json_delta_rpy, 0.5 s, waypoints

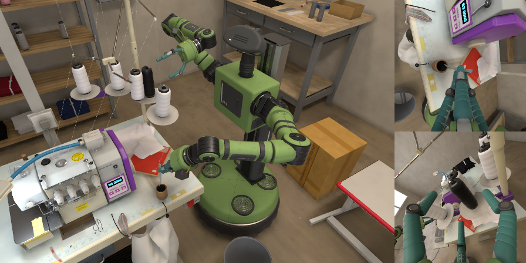R 403 -113 1115, 97 0 -26, 0 -100 -2, 92. L 592 200 901, 42 -58 -69, 29 -64 71, 2. Camera 841 795 1621, -42 -63 -65, -83 55 0

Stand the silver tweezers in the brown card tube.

{"right": {"position": {"x": 0.1, "y": 0.0, "z": -0.1}, "rotation": {"roll": -0.1, "pitch": 0.4, "yaw": 0.0}}, "left": {"position": {"x": -5.3, "y": 1.0, "z": -38.7}, "rotation": {"roll": 0.3, "pitch": -0.4, "yaw": -0.6}, "grip": 0.00}}
